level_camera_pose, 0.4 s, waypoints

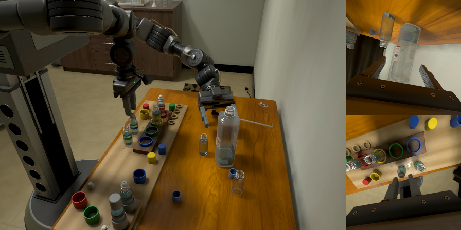R -155 469 754, 0 100 0, -31 0 -95, 27. L 149 476 680, 13 32 -94, 99 0 14, 90. Base. Camera 590, -1 55 84, 100 2 0
R461617438500600500469500405027 L537619420513532406599500514090 B500500500

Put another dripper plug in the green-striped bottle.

R454611420500600501470500405027 L537619420513532406599500513090
